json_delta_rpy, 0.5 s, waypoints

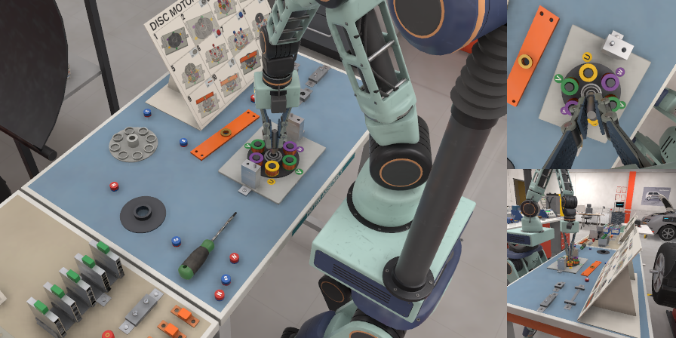R 346 -90 77, 0 0 -100, -78 -63 0, 13. Base. Camera -149 731 1039, 37 -55 -75, -82 -57 1

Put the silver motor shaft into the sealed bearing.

{"arm": {"position": {"x": -0.2, "y": -0.3, "z": -4.9}, "grip": 0.05}, "base": {"forward": -0.1, "left": -0.2, "turn_left": 0.0}}
